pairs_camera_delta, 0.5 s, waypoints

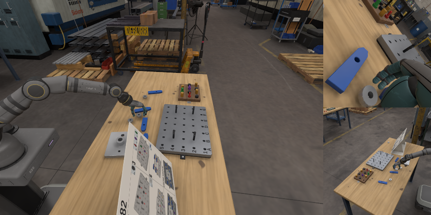R -135 40 948, 1 79 61, 98 -13 15, 46, tips 12 10 105, 18 69 106, 3 68 105. Base. Camera 633, -1 -79 -61

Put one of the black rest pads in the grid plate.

position x=-97 y=-17 z=-174 rotation rx=-0.3 ry=+4.6 rz=+3.6 grip=+1 thumb thumb_x=+0 thumb_y=+0 thumb_z=+0 index index_x=+0 index_y=+1 index_z=+0 middle middle_x=+0 middle_y=+0 middle_z=+0
